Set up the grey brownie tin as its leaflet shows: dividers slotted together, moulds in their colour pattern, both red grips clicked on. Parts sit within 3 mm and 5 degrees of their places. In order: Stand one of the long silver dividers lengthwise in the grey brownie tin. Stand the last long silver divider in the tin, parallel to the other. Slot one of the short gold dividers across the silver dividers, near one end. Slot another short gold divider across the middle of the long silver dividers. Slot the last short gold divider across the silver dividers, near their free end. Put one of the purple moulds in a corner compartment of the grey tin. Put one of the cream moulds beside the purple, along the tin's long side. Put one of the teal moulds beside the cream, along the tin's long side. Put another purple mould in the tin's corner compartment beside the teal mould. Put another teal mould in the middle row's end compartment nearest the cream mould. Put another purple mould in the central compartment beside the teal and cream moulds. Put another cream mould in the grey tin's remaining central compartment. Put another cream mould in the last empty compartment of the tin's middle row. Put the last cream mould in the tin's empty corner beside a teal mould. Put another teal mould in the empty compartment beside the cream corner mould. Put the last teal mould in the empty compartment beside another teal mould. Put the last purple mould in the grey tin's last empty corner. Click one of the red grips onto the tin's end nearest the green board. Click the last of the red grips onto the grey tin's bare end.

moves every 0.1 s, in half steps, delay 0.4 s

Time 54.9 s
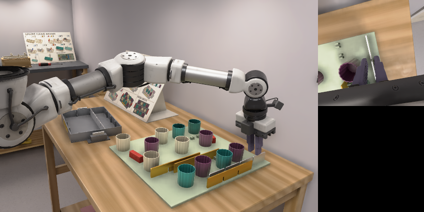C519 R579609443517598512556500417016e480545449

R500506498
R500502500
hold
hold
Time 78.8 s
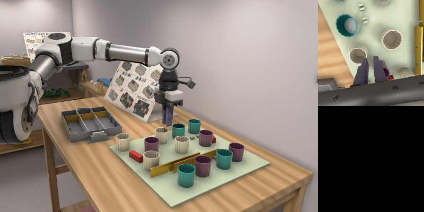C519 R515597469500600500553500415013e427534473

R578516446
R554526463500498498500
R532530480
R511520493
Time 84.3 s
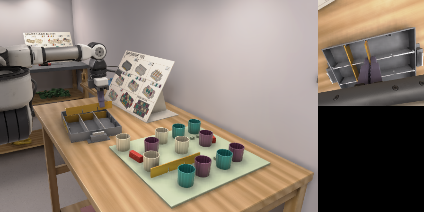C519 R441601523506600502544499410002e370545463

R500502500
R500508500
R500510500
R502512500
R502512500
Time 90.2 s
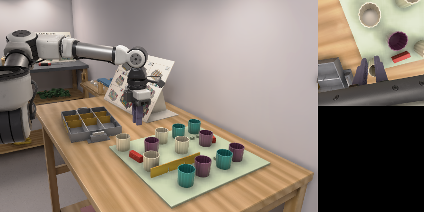C519 R487597468500600501551500414016e399531471

R569504419500496500500
R565510424
R558516432500498500500
R539526453
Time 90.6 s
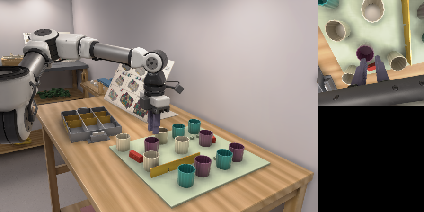C519 R502597451500600500554500416019e417534473

R521528475500498498500
R509520491
hold
hold
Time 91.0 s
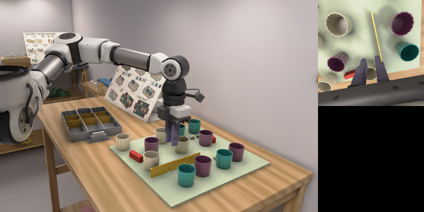C519 R515599436500600500555500417019e434534471

hold
R500516502
R500532502
R500542502
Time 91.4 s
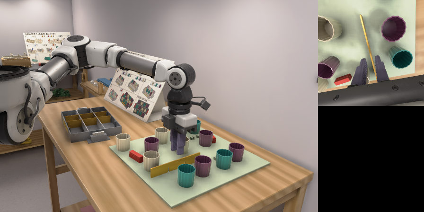C519 R517603434500600500556500417019e435535472

R500542500
R500536500
R500528500500500500481
R500516500
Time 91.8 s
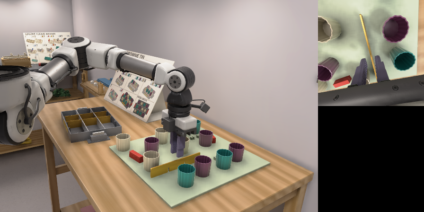C519 R517607434501600500556500417019e436538472

R500508500
hold
hold
hold
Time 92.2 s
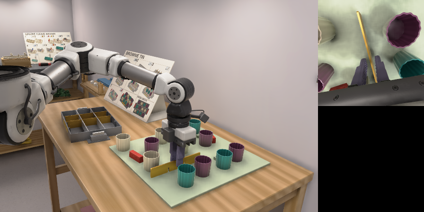C519 R517614434500600500556500417019e437541473

hold
hold
hold
R500478500
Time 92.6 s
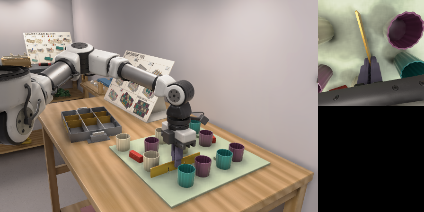C519 R517615434500600500556500417002e437541473

R500456500
R500438500
R498430502
R484430516
R465438530498502502500
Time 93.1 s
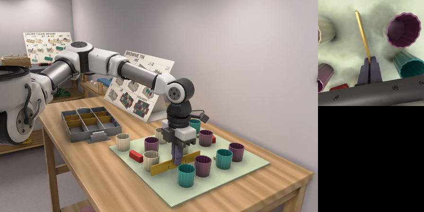C519 R517611434501600500556500417002e436539472

R443458547498504502500
R429476559
R420490568500504502500e402512508
R416496571498504502500e402516502
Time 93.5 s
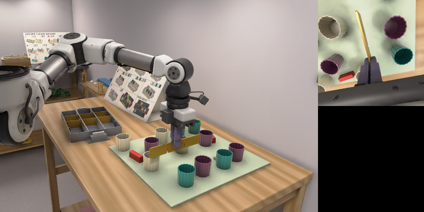C519 R513596437500600500556500417002e430532472

R416500571498504502500e401514496
R416500571500504502500
R416498573500504502500
R416498573500504502500
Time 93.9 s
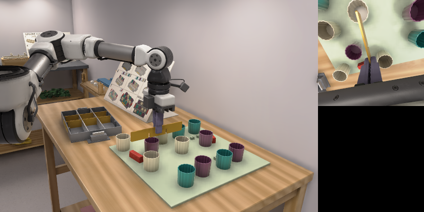C519 R497593451499600499553500415002e410533473

R416500573498504502500
R414500571
R416498571500504502500
R416498573500504502500
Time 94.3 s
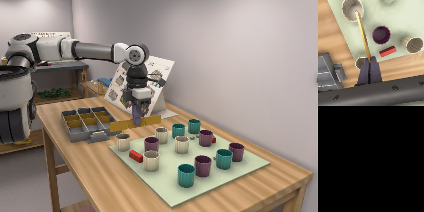C519 R479593466499600499550500414002e390536470

R416498573500504502500
R416500571500504502500
R418504568500504504500
R421512566500504502500
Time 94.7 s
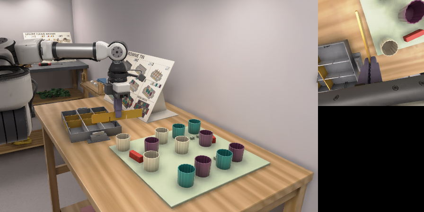C519 R461593482498600498548499412002e374539464

R432530557500504502500
R447546545
R469550528e488532497
R489542511
